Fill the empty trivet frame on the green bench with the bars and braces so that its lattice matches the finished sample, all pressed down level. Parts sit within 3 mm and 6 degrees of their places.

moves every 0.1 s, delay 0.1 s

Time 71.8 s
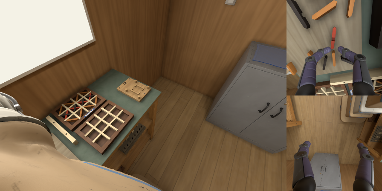C549 R613588234500600500414500552126t500426646i500574647e616491185 L366660281501600499438501578018t500518646i500483646e378540303 E531549

L487501489500510500500
L492501493500507500500
L495501496501504500500
hold
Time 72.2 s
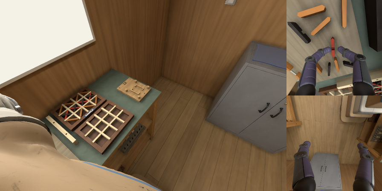C549 R613588234500600500414500552126t500426646i500574647e616491185 L362661278501600500447501585018t500518646i500483646e378543302 E531549

hold
hold
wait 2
L501502497
L502505496
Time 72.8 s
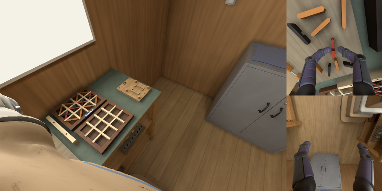C549 R613588234500600500414500552126t500426646i500574647e616491185 L362661278501600500447500585018t500518646i500483646e377544301 E531549

L501508497
L501509498t500495500i500504500
L501507498
L500503499t500495500i500504500
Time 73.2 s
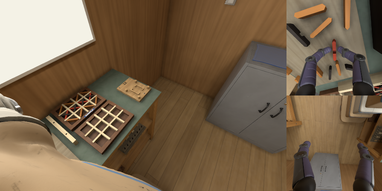C549 R613588234500600500414500552126t500426646i500574647e616491185 L363665277501600500447500585012t500514646i500486646e377547300 E531549

Lt500495500i500505500
Lt500495500
Lt500495498i500507497
Lt500484492i500524487
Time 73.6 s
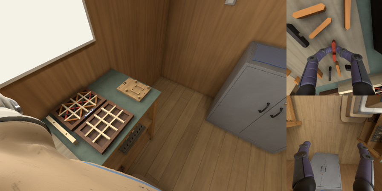C549 R613588234500600500414500552126t500426646i500574647e616491185 L363666277501600500447500585006t500511646i500488647e377547300 E531549

L500496499t500475484i500538474
L500492499t500472482i500541471
L501487500500499500500t500472482i500541471
L503484502t500473483
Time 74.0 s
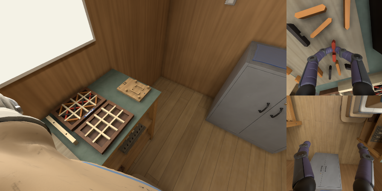C549 R613588234500600500414500552126t500426646i500574647e616491185 L363663277500600500446500584003t500509645i500489646e377545301 E531549

L509485506500497500500
L515487512500495500500
L524492519500491499500
L532495525500488498500
